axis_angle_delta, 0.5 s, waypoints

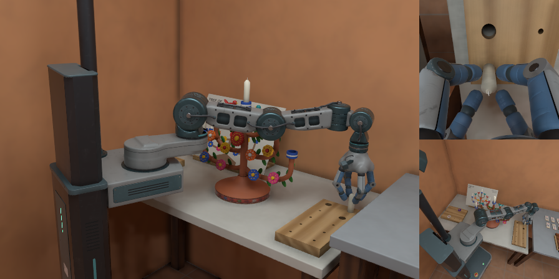R 637 -375 88, 0 0 -100, 45 89 0, 34, tips 0 -26 157, 26 0 158, 0 27 158, -27 0 157. Base. Camera -502 -1307 712, 50 81 -30, 85 -52 2

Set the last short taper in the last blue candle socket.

position: 0.0 -0.1 -3.1; rotation: 0.50 -0.81 0.32 0.2; index: 0.0 0.0 0.0; middle: 0.0 0.0 0.0; ring: 0.0 0.0 0.0
base: 0.0 0.0 0.0
